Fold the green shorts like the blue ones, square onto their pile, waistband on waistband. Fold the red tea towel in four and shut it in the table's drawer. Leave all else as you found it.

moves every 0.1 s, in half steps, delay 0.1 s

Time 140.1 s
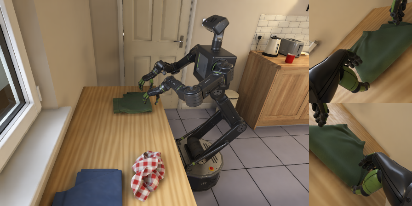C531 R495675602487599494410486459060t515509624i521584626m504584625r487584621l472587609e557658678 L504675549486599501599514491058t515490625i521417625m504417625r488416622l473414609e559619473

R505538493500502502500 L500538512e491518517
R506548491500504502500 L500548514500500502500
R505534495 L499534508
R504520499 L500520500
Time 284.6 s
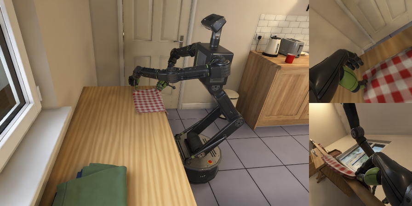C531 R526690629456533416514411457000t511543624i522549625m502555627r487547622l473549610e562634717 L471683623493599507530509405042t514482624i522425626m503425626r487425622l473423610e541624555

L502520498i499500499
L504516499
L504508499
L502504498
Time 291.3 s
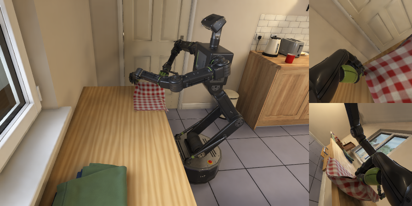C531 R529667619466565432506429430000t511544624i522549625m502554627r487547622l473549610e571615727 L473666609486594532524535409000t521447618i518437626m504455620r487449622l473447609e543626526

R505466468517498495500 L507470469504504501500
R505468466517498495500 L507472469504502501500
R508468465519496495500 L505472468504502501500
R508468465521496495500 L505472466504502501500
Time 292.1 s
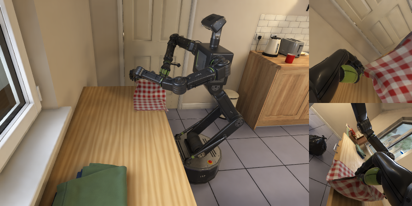C531 R531655606474584453505453412000t511544624i522549625m502555627r487547622l473549610e554598719 L475655596485591539520542411000t521447618i518437626m504455620r487449622l473447609e547624515

R506482464521498497500 L507486467506502501500
R506486464521498497500 L507488467506502501500
R506488464523500498500 L505492466506504503500e509502483
R508494463523500498500 L505498466508504503500
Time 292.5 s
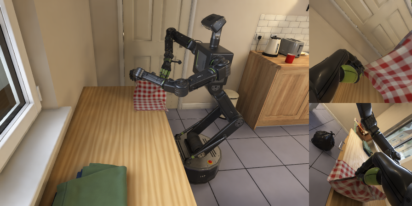C531 R532653599477592468505468405000t511544624i522549625m502555627r487547622l473549610e544583706 L476653589485589543518546413000t521447618i518436626m504455620r487449622l473447609e549625510

R508502461522500500500e459456427 L506506462508502501500i502529488
R509506459520500501500e462466423 L508512463506502501500
R508510461520500501500e466466420 L508514465506502501500
R508516465518502501500 L507520469506502501500m500501500r500501500l500501500
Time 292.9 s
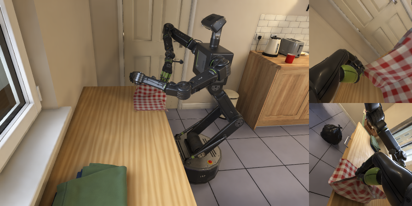C531 R533655591477596483504484401000t511544624i522549625m502555627r487547622l473549610e535574689 L477655581485586548516550415000t522447618i519436626m504455620r487449622l473447609e553629506

R505522466516502503500 L505524470506502501500
R507524467516500503500 L505528470506502501500t499478486
R507522469516500503500 L506526473506502501500
R507524469516502503500 L507526471506502501500
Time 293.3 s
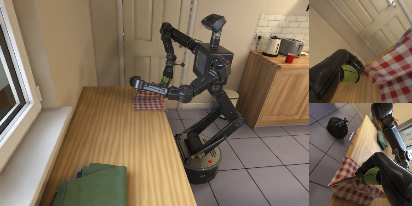C531 R534660585475597496504497400000t511544624i522549625m502555627r487547622l473549610e530572673 L477661574485584553514554417000t522446619i519436627m504456620r487450622l473448609e556634505

R507526469516502501500 L507526471506502501500i500530488
R507526469514502500500 L506528473504502501500
R505526470514502502500 L504528474504502501500t499478485
R504526472514502502500e488520445 L504528474506502501500t498477485m500501500r500501500l500501500
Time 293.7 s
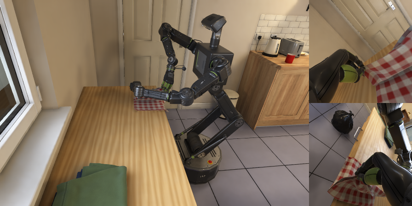C531 R535666578475596508502509400000t511544624i522549625m502555627r487547622l473549610e528571657 L478668568485581556513558419000t523447619i522437627m504456620r487450622l473448609e557637505

R506526475512502502500e487534455 L506528475506502501500
R506526473512502500500e487540457 L506528475504502503500i497530487
R506526473514502500500e489538456 L506528477504502503500t497476485
R506526475514502502500e491540458 L506528477506500501500
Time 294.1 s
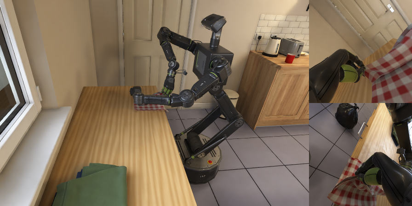C531 R536673572475595518500519402000t511545624i522550625m502555627r487547622l473549610e525579647 L479674562485579560511561422000t524447619i522437627m504457620r487451622l473449609e559641506

R506526475512504502500e492544460 L506526475506500501500
R504528474512504502500e494548459 L506528475504500501500
R504528474512502502500e496548461 L506528477504500501500
R505520481508502499500e499540469 L505522483504502501500
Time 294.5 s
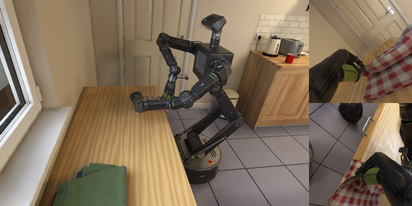C531 R537679566474592528498529404000t511545624i522550625m502555627r487547622l473549610e524589638 L480681556484576563510565424000t524446619i522436627m504457620r487451622l473449609e559643508

R504514486506502501500e499528482 L504514488
Re500518490 L503504496500500500500
R502500500
hold
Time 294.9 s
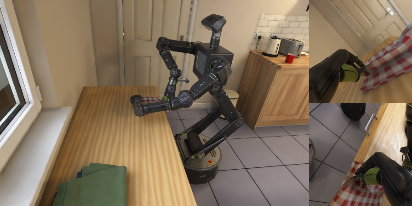C531 R537681564474591531497531405000t511545624i522550625m502555627r487547622l473549610e524593635 L480683554484575564510566425000t524446619i522436627m504457620r487451622l473449609e558643510

L502498500500500500500
hold
hold
L503496505
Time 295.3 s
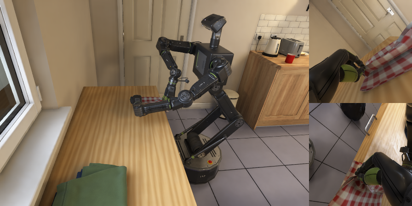C531 R537681564474592531497531405000t511545624i522550625m502555627r487547622l473549610e524593635 L480683554485575564510566425000t524446619i522436627m504457620r487451622l473449609e557643510

hold
hold
R501498504
hold
hold
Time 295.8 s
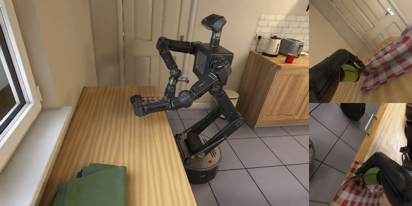C531 R537681565474592531497531405000t511545624i522550625m502555627r487547622l473549610e524593635 L480683554485575564510566425000t524446619i522436627m504457620r487451622l473449609e557643510

hold
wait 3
R502500498502502500500 L502500498500498500500
R505504497504502501500e499518492 L501502496502496502500
R505508493506502499500e500528486 L501506492502494502500
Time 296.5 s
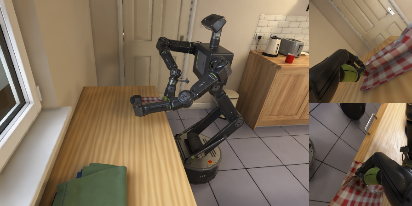C531 R537682564474591532496533406000t511545624i522550625m502555627r487547622l473549610e524594634 L480684554483575564510566426000t524446619i522436627m504457620r487451622l473449609e558643510

R506510491508502499500e503524480 L502508490502492502500
R504510488508502501500e503526480 L502508490503490505500
R506512489510502502500e503530480 L502510490503490505500
R504512488510502502500e506524477 L502508490503492505500
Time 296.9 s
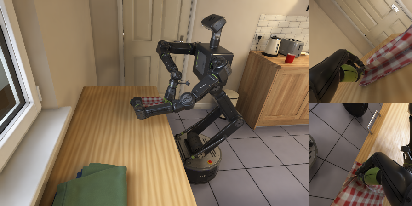C531 R538684561475589539495539408000t511545624i522550626m502555627r487547622l473549610e524600630 L480686551477573564514568428000t524446619i522436627m504457620r487451622l473449609e561646508

R506512489510502502500e508524473 L504510488503492505500
R506508491508502501500e508522477 L501506492503492505500
R505504495506502501500e504518485 L501504496503494505500
Re503512494
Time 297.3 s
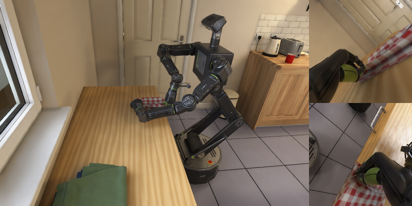C531 R538687559475586545493545411000t511545624i522550626m502555627r487547622l473549610e526605625 L480688549471570565515570431000t524446619i523436627m504457620r487451622l473449609e563648507

L502496500
R502498502500500500500 L502496502
hold
hold
hold
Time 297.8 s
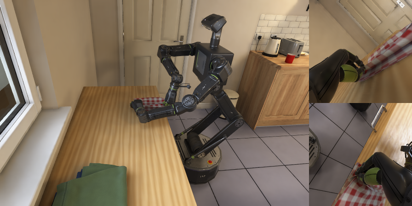C531 R538687559475585545493545411000t511545624i522550626m502555627r487547622l473549610e526605625 L480688549471570565515571431000t524446619i523436627m504457620r487451622l473449609e564648507

hold
Re500510500 L502494502
Rt508534481i497480490m503486493r500501500l499501500 L502492502t496482489i497527489m500498501r500499500l500499500
Rt505513493i499497498m502496496r500508500l499508501e499520504 L502492502t494499498i498516494m500491503r500493500l499494500
R502496502t504498499i499503499m502499498l500508500 L502492502t491516504i498506497m500485505r500489500l499489500
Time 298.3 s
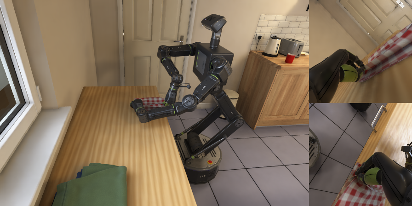C531 R538687559475585545493545411000t511545624i522550626m502555627r487548622l472550610e526608626 L480687549471570565515571431000t524447619i523436627m504456620r487450622l473449609e564648506

Rt504486500i499510499m502507498r500513500l500513500e499520504 L502492502t491523505i498501498m500484504r500491500l500491500
Rt505489502i499508500m502501499r500505500l500505499 L502492502t491522505i499501499r500493500l500493500
Rt504483501i499514499m502509499r500509500l500508499e499518506 L504492503t496516502i500495500m500492501r500493500l501493500
R502494500500500500500t501492500i500508500m500505500l500506500e499518506 L502492502t499507500i500495500m500494500r500493500l500493500
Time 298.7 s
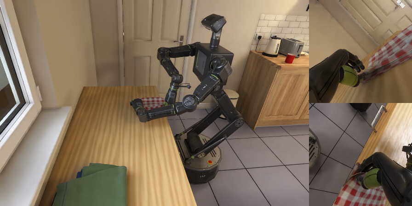C531 R538686559475586545493545411010t515534624i521559625m504560625r487559622l472561609e525611627 L479686549471570565515571431015t515469624i521439625m504439625r487439621l472438609e564648505

Rt499493500i500507500m500507500r500508500l500508500e502524502 L502494502t501503500i500495500r500494500l500494500
Rt499496500i500504501m499506501r500507500l500508500 L502494502t501504500i500494500m500495500r500495500l500494500
R500498500t499496500i500504500m500506500r500506500l500506500e502516500 L504492503r500496500
R502498498t500495500i500505500m500505500r500506500l500506500e502518502 L503494505t500505500i500495500m500495500r500495500l500495500
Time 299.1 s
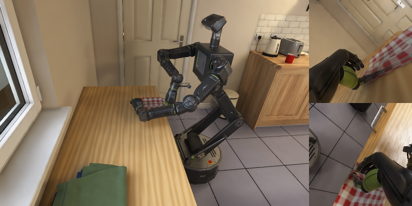C531 R538686559475586545493545411028t515525624i521568625m504568625r487568622l472571609e526615628 L479685549471570565515571431027t515474624i521432625m504432625r487432621l472430609e565648505

R502496498t500495500i500505500m500505500r500505500l500505500e502518502 L501492504
Rt500494500i500505500m500505500r500505500l500505500e504520501 L501492506t500505500i500495500m500495500r500495500l500495500
R502498500t500495500i500505500m500505500r500505500l500505500 L503494505r500497500
Re504518499 L503492505
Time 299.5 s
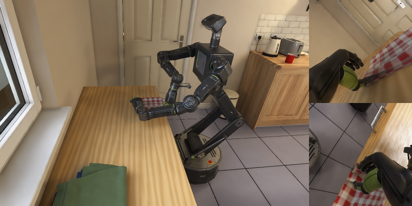C531 R539686558475586545493545411040t515519624i521574625m504574625r487575622l472577609e526618628 L479684549471570565515571431037t515479624i521427625m504427625r487426622l472424609e565647505

R502498500
hold
hold
hold
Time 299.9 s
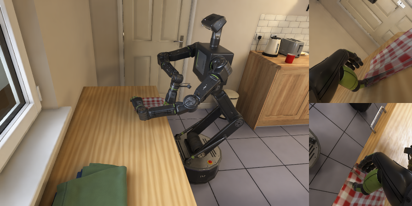C531 R539686558475586545493545411045t515517624i521577625m504577625r487577622l472579609e526620629 L480684550471570565515571431040t515481624i521425625m504425625r487425622l472423609e565648504

hold
hold
L501498504
L501498506
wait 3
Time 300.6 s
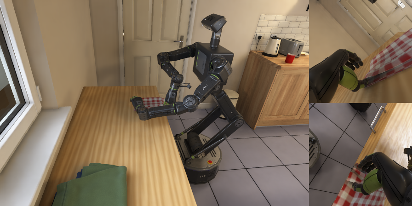C531 R539686558475586545493545411045t515517624i521577625m504577625r487577622l472579609e526620629 L479684550471570565515571431040t515481624i521425625m504425625r487425622l472423609e565648505

R501496504494500499500t500499500 L505494495500498500500
R503496509488498498500t500498500i500502500m500502500r500502500l500502500e493516531 L506490487500496500500t500501500i500499500m500499500r500499500l500499500
R504494513480496497500e490522547 L509488479500494500500
R504494513476494496500t500497500i500503500m500503500r500503500l500503500e491522553 L512486476500494500500t500502500m500499500r500498500l500499500
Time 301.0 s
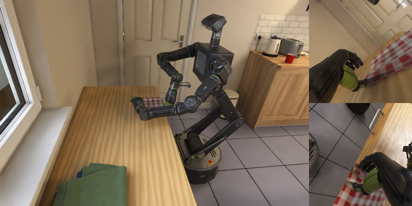C531 R539685559476590537495537407047t515516624i521578625m504578625r487579622l472581609e525623635 L480683547469570564517571431041t515481624i521425625m504425625r487425622l472422609e568648502

R504492515474492496500e493518560 L511484471500494500500r500499500
R504492515472492496500t500497500i500502500m500502500r500502500l501502500e494516562 L511484469500494500500i500499500m500499500r500499500l500499500
R506494515475494494500 L513486472502494500500
R506494515475494494500t500497500i500502500m500502500r500502500l500502500 L513486472502492500500t500501500i500499500m500499500r500499500l500499500
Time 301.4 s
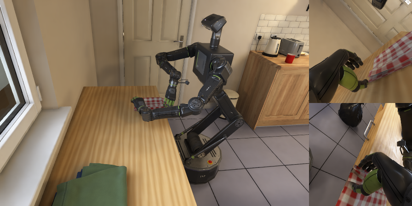C531 R540684561478596518501518402053t515513624i521581625m504581625r487581622l473583609e524627648 L482680540466570563520571433044t515482624i521424625m504424625r487424622l472421609e572648496

R504494513476496496500t500498500 L518484466502488500500i500499500m500499500l500499500
R502498512476496496500t500498500i500503500m500503500r501503500l500502500 L527482460502486500500t500501500i500499500m500499500r500498500l500498500e551510472
R502500511478498497500i500502500m500502500 L536480455502482500500i500499500m500499500r500499500l500499500
R500502510480498499500t500498500i500502500m500502500r500502500l500502500 L542482450504478501500t501502500i500499500m500499500r500499500l500499500
